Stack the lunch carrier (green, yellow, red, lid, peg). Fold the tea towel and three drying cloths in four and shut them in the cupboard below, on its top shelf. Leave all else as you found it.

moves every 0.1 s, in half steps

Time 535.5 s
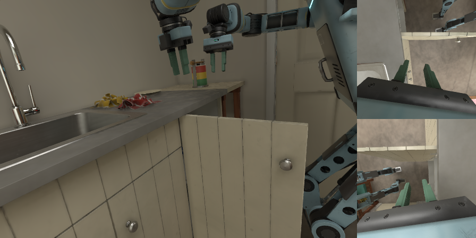C515 R540507445490598481410500544031e599460510 L502506405510599507561500421040e525459330

B508499499
B520499498
B534498497
B546497496
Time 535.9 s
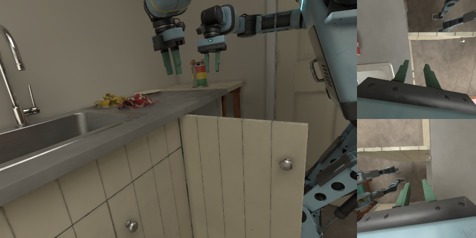C515 R532507452490598482411499545031e593460515 L494505412509599507561500421040e518459335

B554496495
B559496494
B561496494
B560496494
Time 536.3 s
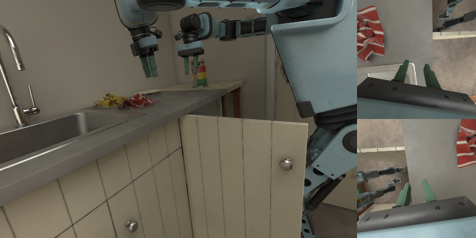C515 R513507467490598482411500547031e574460530 L475506428510599507560500420040e495459351

B556496495
B549497495
B538498496
B526498497
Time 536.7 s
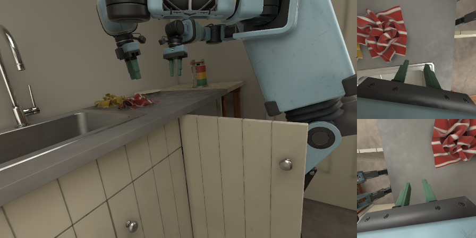C515 R494507483490598481412500548031e558460543 L455506444510599507558499419040e477459366

B513499499
hold
hold
hold
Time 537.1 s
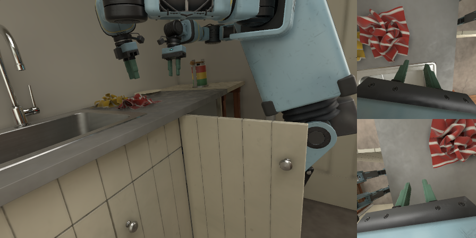C515 R494507483490598482412500548031e555460545 L455505444510599507558500419040e474459368

hold
hold
hold
hold
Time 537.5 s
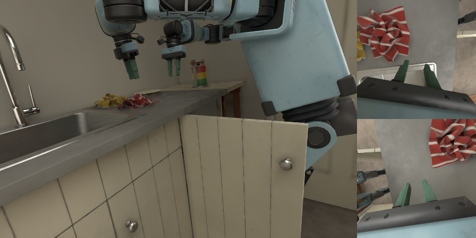C515 R493507483490598482412500548031e555460545 L454506445510599507558500419040e474459368

hold
R496504500 L499504502
R490508502 L496508505500500500497
R481516503 L494516508
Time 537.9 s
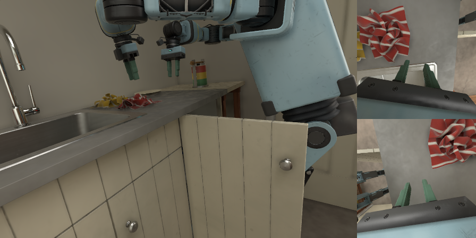C515 R492508483490598482412500548031e555460545 L454507445510599507558500419037e474459369

R470522505503500499500 L491524511
R463528506 L489532515
R459530504 L486536518500500500495
R456532505 L486538518
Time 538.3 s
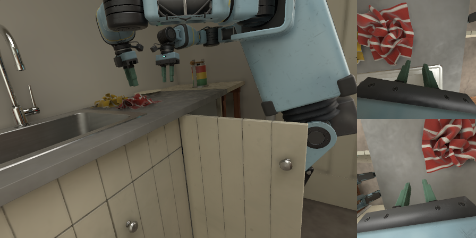C515 R485514484491598483412500548031e552463540 L451513448510599507558500419032e473462372

R456530505502500501500 L486536518500500500497
R458532506503500499500 L486536518
R458532506 L487536516
R461528505502500501500 L487534514
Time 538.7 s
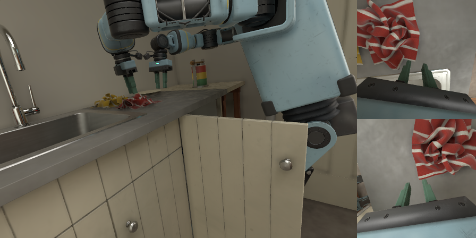C515 R474521486492598484412501548031e547467532 L448522452510599507558499419029e472465377

R465524505502498501500 L489528515
R477516503 L493520510
R488510502 L496510505502500501497
R496504500
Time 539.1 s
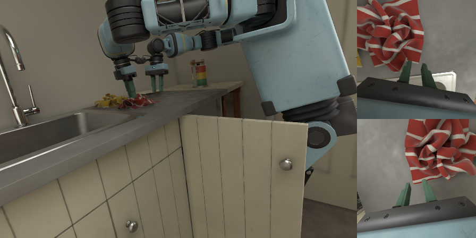C515 R470525486492598484412500547031e545469527 L447526454510599507558500419026e472468379

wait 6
R501500498
hold
hold
hold
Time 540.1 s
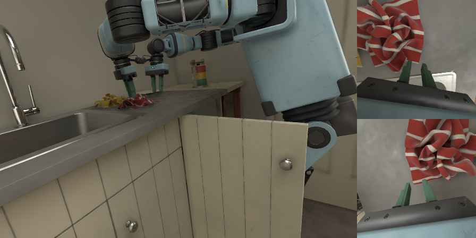C515 R470525486492598484412500547031e545469527 L447526454510599507558500419026e472468379

R500502500 L499504502
R500506500 L499508502
R498514499 L499516502
R496522498 L498524504e499502506
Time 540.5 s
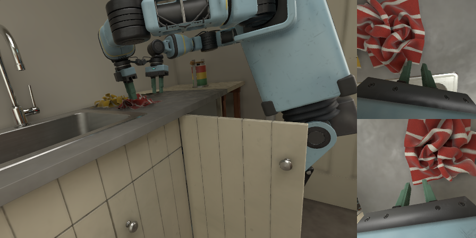C515 R470527486492598484412500547031e545470526 L447528455510599507558500419026e472468379

R494528499 L498528504
R494528499 L498528506
R496524498 L498526504
R499518497 L498520504
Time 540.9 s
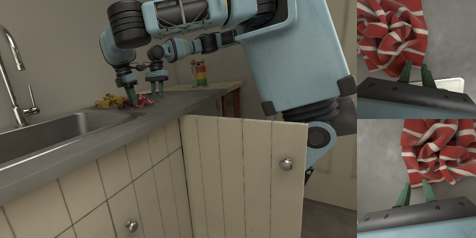C515 R469532485492598484412500547031e544473524 L446534456510599507558500419026e472470381

R500514500 L497516501
R500514500e499498497 L497514501
Re499496497 L498508504
R500502500
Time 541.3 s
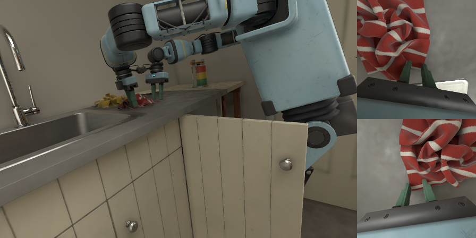C515 R469534485492598484412500547031e544474523 L446536456510599507558500419026e472471382

hold
R499502502
hold
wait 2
R501502498 L500502500
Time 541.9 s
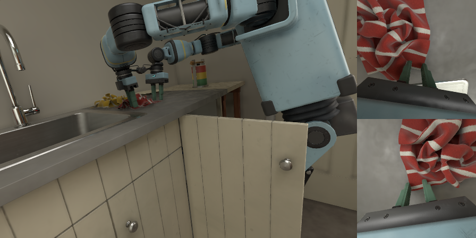C515 R469535486492598484412500547031e544474523 L446536456510599507558500419026e472471382

R501506498 L500506500
R500508500 L500508500
R498506499 L500508500
R498506499 L500506500
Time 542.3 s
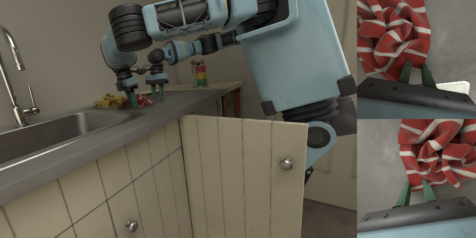C515 R469536485492598484412500547031e544475523 L446538456510599507558500419026e472472382

R500508500 L502506501
L502508501
R500506500501500498490 L500510500500500500493
hold
